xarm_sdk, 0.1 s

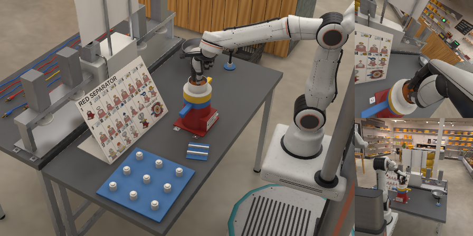R 542 -49 1009, 1 -1 -100, 53 -85 2, 4, tips 22 50 177, 33 75 178, 9 77 179, -14 59 86, -31 57 78. Base. Camera 53 1395 2086, 28 -71 -65, -93 -37 0
arm.set_servo_cartesian([541.9, -49.3, 1009.1, 179.1, 0.1, 31.8])
arm.set_gripper_position(27)
arm.move_thumb(21.5, 50.2, 176.7)
arm.move_index(33.3, 75.0, 178.3)
arm.move_middle(8.6, 76.7, 178.6)
arm.move_ring(-14.4, 58.5, 85.9)
arm.move_little(-30.6, 57.4, 77.7)
base.move(0.0, 0.0, 0.0)

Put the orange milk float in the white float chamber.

arm.set_servo_cartesian([542.0, -49.3, 1009.2, 179.1, 0.1, 31.8])
arm.set_gripper_position(10)
arm.move_thumb(21.5, 51.2, 176.7)
arm.move_index(32.7, 73.6, 177.5)
arm.move_middle(8.6, 75.7, 178.6)
arm.move_ring(-13.8, 58.1, 86.4)
arm.move_little(-30.4, 57.3, 77.5)
